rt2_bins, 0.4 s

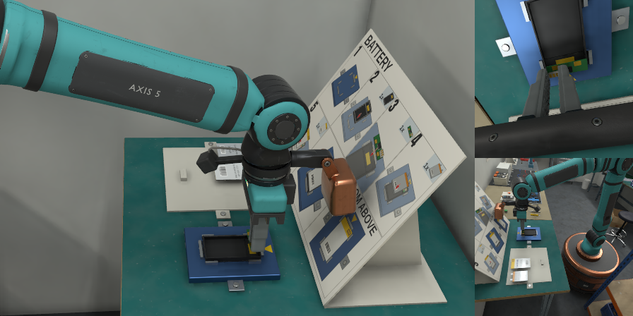R 688 -126 47, 0 0 -100, 39 92 0, 12. Camera 212 -779 716, 46 70 -54, 86 -50 7

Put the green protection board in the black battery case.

0 128 128 122 128 127 130 233
